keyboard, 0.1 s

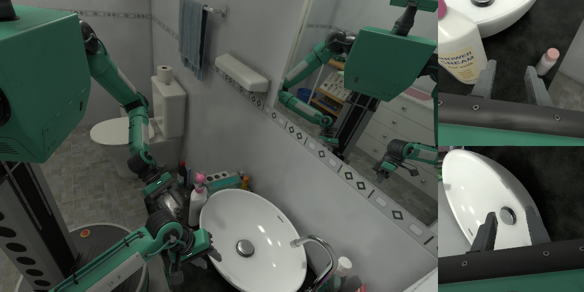R 61 669 342, 62 78 7, -77 62 -14, 40. L -78 719 560, 67 60 -45, -61 8 -79, 41. Base. Camera 852, 8 60 80, 99 -13 0

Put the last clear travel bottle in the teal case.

L> f1 s22 i1 e4 j3
